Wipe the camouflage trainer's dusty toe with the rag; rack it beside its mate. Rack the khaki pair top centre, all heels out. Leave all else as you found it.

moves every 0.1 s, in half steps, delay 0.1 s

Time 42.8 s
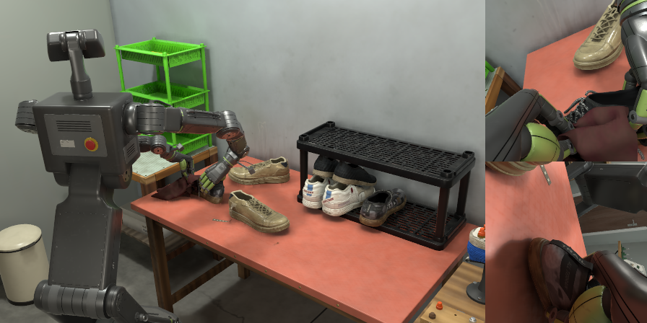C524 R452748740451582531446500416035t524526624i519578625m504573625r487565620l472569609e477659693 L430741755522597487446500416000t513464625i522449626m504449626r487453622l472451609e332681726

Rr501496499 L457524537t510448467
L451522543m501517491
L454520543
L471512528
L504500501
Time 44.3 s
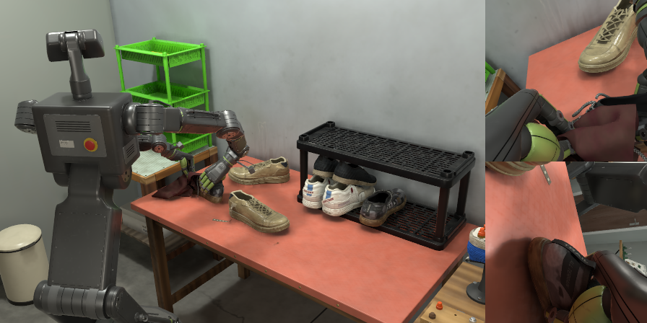C524 R452748740452582532445501416035t525526624i519578625m504573626r488565621l472569609e477659693 L427741762523596486446501416000t513464625i522449626m504449626r487453622l472451609e330681727

L471514528
L503502503
L530496486
L547494474
L554494467
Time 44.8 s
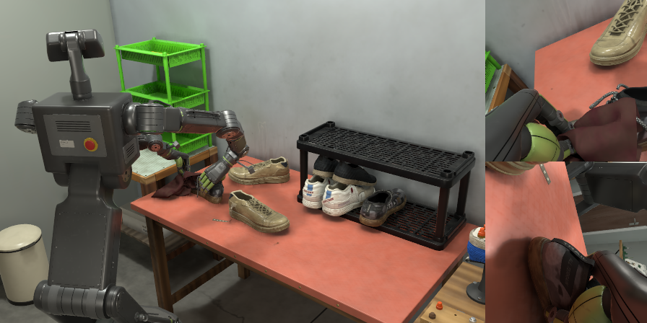C524 R452748740452582532445501416034t526526623i519578625m504573626r488564621l472569609e477659693 L426742765521597486447500416000t513464625i522450626m504449626r487453622l472451609e332680727

L552492465
L538500477
L504518501
L475526521
L458526532
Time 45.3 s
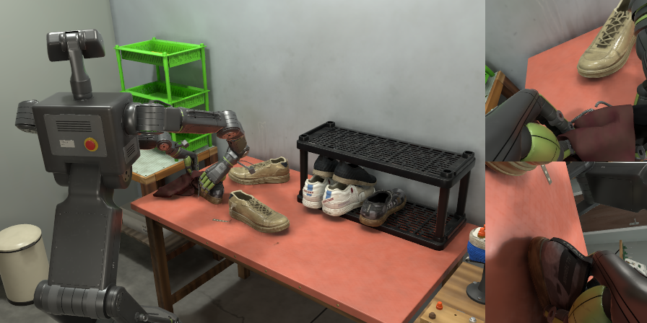C524 R452748740452582532445501416034t526526623i519578625m504573626r488564621l472569609e477659693 L433740761522596486446501416000t513464625i522450626m504449626r487453622l472451609e337680725

L451524540
L451520543
L470512527
L504504501
L531498484
